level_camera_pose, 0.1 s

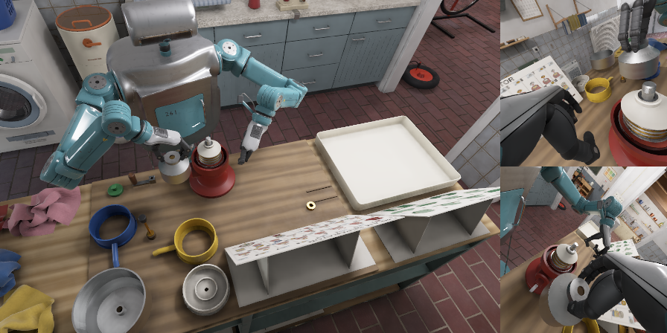R -214 695 574, 0 100 0, 96 1 29, 42, tips 15 18 124, 24 74 125, 7 75 125. L -4 762 641, -35 93 4, 9 -1 100, 26, tips 16 -19 106, 16 -76 108, 6 -43 74. Base. Camera 1767, 3 79 61, 100 -4 0
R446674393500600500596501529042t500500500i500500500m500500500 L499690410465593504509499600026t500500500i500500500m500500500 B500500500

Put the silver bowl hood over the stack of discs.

R454662398500600500596500529027t501517497i499492499m500491498 Lt500501500
